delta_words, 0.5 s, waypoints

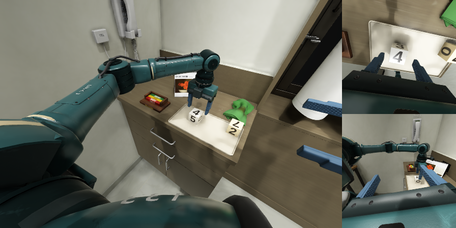R 255 173 156, -81 7 58, 57 -18 80, 110. L 123 371 444, -3 100 -2, 78 1 -63, 77. Base. Head 27 43. Camera 453, 0 68 74, 100 0 0

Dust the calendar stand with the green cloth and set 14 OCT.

R right 0 L left 1 down 52 away 1 tipaway 1 E500499
